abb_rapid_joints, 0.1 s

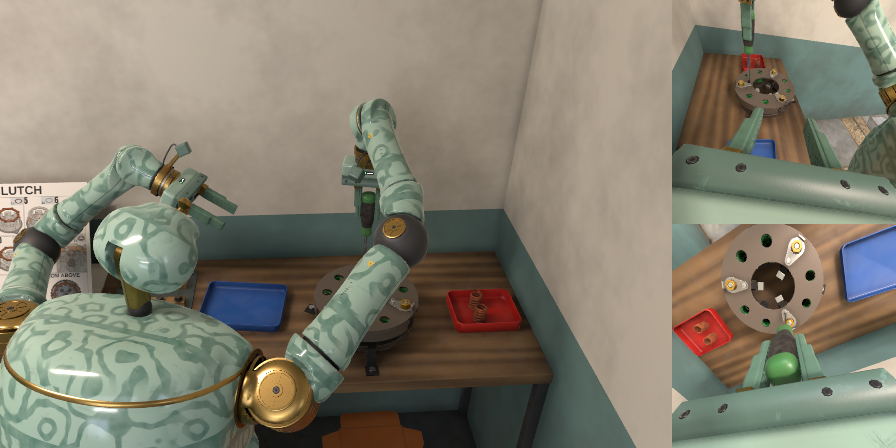R joints 142 30 -106 59 -117 138 150, 612 -265 270, -2 0 -100, -11 99 0, 29. L joints 96 35 -46 108 -90 78 142, 494 9 285, 0 -91 -42, -100 0 0, 52. Torso joints 170. Base. Camera -515 -482 991, 81 21 -55, 26 -97 2
T_ROB_R: MoveAbsJ [141.9,29.7,-106.1,58.7,-117.0,137.9,150.1], vmax, fine, tool0;
T_ROB_R: g_MoveTo 28.9;
T_ROB_L: MoveAbsJ [96.2,34.6,-46.4,108.2,-90.2,77.5,141.9], vmax, fine, tool0;
T_ROB_L: g_MoveTo 52.4;
Set_torso [169.6];
Set_base [0.0,0.0,0.0];

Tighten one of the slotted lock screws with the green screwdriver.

T_ROB_R: MoveAbsJ [142.5,29.0,-107.1,57.4,-116.9,139.0,148.6], vmax, fine, tool0;
T_ROB_R: g_MoveTo 0.0;
T_ROB_L: MoveAbsJ [96.2,34.7,-46.3,108.3,-90.2,77.5,141.9], vmax, fine, tool0;
Set_base [0.0,-0.1,0.0];
